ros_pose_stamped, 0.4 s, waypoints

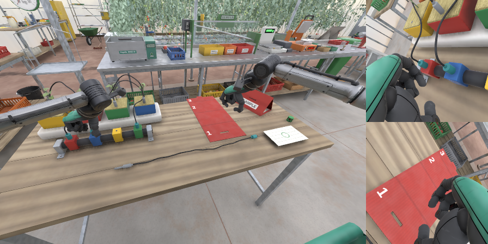R 535 -371 1016, -6 -17 -98, 94 31 -11, 17, tips 17 25 106, 17 70 107, 6 43 74, -10 40 66, -22 39 60. L 568 198 982, -5 16 -99, -67 -74 -8, 14, tips 17 -26 106, 17 -68 108, 6 -43 74, -10 -41 66, -22 -39 59. Base. Head -16 35. Camera 121 -25 1350, 74 -23 -64, -28 -96 2
right_pose: {position: {x: 0.5354, y: -0.3708, z: 1.0164}, orientation: {x: 0.580, y: 0.809, z: -0.087, w: 0.024}}
right_gripper: {position: 0.0170}
right_thumb: {thumb_x: 0.0170, thumb_y: 0.0247, thumb_z: 0.1063}
right_index: {index_x: 0.0169, index_y: 0.0699, index_z: 0.1074}
right_middle: {middle_x: 0.0064, middle_y: 0.0434, middle_z: 0.0740}
right_ring: {ring_x: -0.0099, ring_y: 0.0397, ring_z: 0.0664}
right_little: {little_x: -0.0215, little_y: 0.0388, little_z: 0.0595}
left_pose: {position: {x: 0.5677, y: 0.1979, z: 0.9823}, orientation: {x: -0.931, y: 0.356, z: 0.053, w: 0.064}}
left_gripper: {position: 0.0144}
left_thumb: {thumb_x: 0.0174, thumb_y: -0.0263, thumb_z: 0.1061}
left_index: {index_x: 0.0171, index_y: -0.0681, index_z: 0.1076}
left_middle: {middle_x: 0.0064, middle_y: -0.0434, middle_z: 0.0740}
left_ring: {ring_x: -0.0101, ring_y: -0.0407, ring_z: 0.0660}
left_little: {little_x: -0.0215, little_y: -0.0387, little_z: 0.0593}
base: {forward: 0.0000, left: 0.0000, turn_left: 0.000}
head: {pan: -0.283, tilt: 0.612}

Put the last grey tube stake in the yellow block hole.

right_pose: {position: {x: 0.5070, y: -0.4464, z: 0.9737}, orientation: {x: 0.617, y: 0.753, z: -0.179, w: 0.141}}
right_gripper: {position: 0.0176}
right_thumb: {thumb_x: 0.0172, thumb_y: 0.0239, thumb_z: 0.1070}
right_index: {index_x: 0.0166, index_y: 0.0692, index_z: 0.1075}
right_middle: {middle_x: 0.0057, middle_y: 0.0434, middle_z: 0.0745}
right_ring: {ring_x: -0.0099, ring_y: 0.0398, ring_z: 0.0657}
right_little: {little_x: -0.0213, little_y: 0.0388, little_z: 0.0596}
left_pose: {position: {x: 0.5186, y: 0.1407, z: 0.9562}, orientation: {x: -0.834, y: 0.499, z: 0.164, w: 0.167}}
left_thumb: {thumb_x: 0.0174, thumb_y: -0.0264, thumb_z: 0.1061}
left_index: {index_x: 0.0176, index_y: -0.0681, index_z: 0.1077}
left_middle: {middle_x: 0.0057, middle_y: -0.0435, middle_z: 0.0738}
left_ring: {ring_x: -0.0101, ring_y: -0.0407, ring_z: 0.0662}
left_little: {little_x: -0.0212, little_y: -0.0387, little_z: 0.0593}
base: {forward: -0.0001, left: 0.0000, turn_left: 0.000}
